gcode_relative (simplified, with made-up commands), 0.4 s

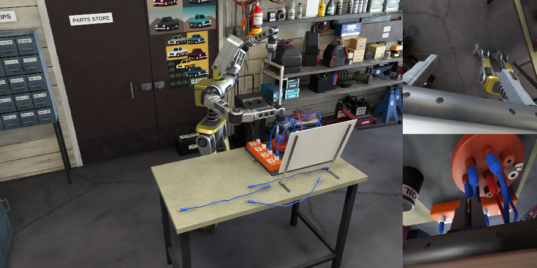R 572 -120 153, 26 30 -92, -73 68 1, 7. L 323 359 521, 0 0 -100, 0 -100 0, 110. Base. Camera 899 -2092 1151, -39 80 -45, 91 42 -4

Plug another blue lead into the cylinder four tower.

T1 G91 G1 X-1.0 Y0.3 Z0.7 A0.1 B-0.3 C0.0 S2.4
